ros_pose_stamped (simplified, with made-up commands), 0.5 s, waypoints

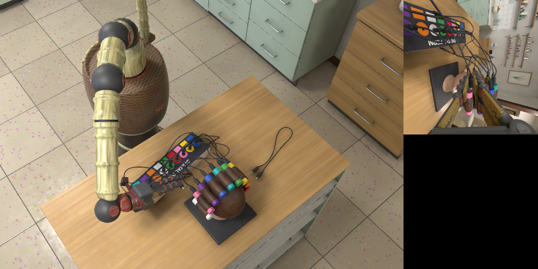R 578 -370 1055, 28 87 -40, 7 40 91, 12. Base. Camera 1041 -910 2437, -31 46 -83, 81 58 2
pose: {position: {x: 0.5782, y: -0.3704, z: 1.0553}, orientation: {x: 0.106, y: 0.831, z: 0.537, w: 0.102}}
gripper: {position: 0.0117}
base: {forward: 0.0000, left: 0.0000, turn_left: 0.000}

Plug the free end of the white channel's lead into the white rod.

pose: {position: {x: 0.6061, y: -0.3494, z: 0.9839}, orientation: {x: 0.123, y: 0.802, z: 0.577, w: 0.097}}
gripper: {position: 0.0000}
base: {forward: 0.0000, left: 0.0001, turn_left: 0.000}
